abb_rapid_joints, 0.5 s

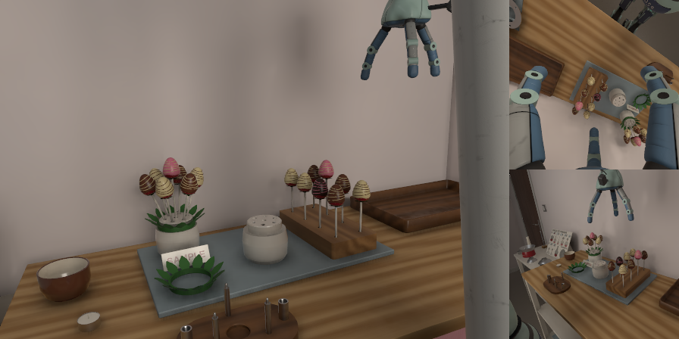R joints 18 2 85 2 85 -108, 410 -120 425, 0 0 -100, 0 100 0, 142, tips 0 -82 147, 71 41 147, -71 41 147. Torso joints 280. Base. Camera -237 445 415, 92 -33 -22, -35 -94 -5
MoveAbsJ [17.7,2.3,85.2,2.2,85.3,-107.7], vmax, fine, tool0;
g_MoveTo 142.1;
Set_thumb [0.0,-81.8,146.7];
Set_index [70.7,40.8,146.7];
Set_middle [-70.7,40.8,146.7];
Set_torso [279.8];
Set_base [0.0,0.0,0.0];

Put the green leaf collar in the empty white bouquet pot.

MoveAbsJ [17.6,2.4,85.0,2.3,85.3,-107.7], vmax, fine, tool0;
Set_base [5.8,3.9,1.1];
